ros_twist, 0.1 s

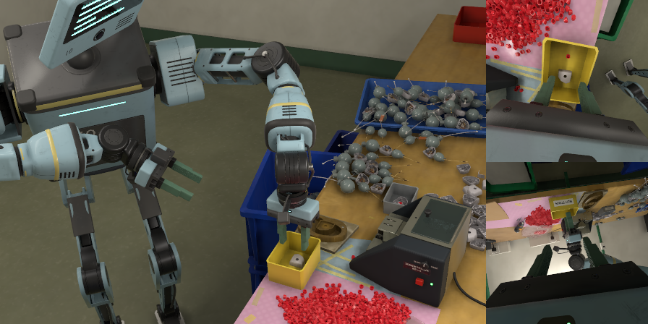R 493 175 217, 47 74 -49, -84 54 1, 60. L 616 375 80, 1 -1 -100, -75 -67 0, 46. Camera 1699 -27 1075, -80 22 -55, 31 95 -7

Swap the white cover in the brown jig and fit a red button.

right_twist: {linear: {x: 0.000, y: 0.000, z: 0.000}, angular: {x: 0.00, y: 0.00, z: 0.00}}
right_gripper: {position: 0.060}
left_twist: {linear: {x: -0.005, y: 0.025, z: -0.112}, angular: {x: 0.00, y: 0.00, z: 0.13}}
left_gripper: {position: 0.046}
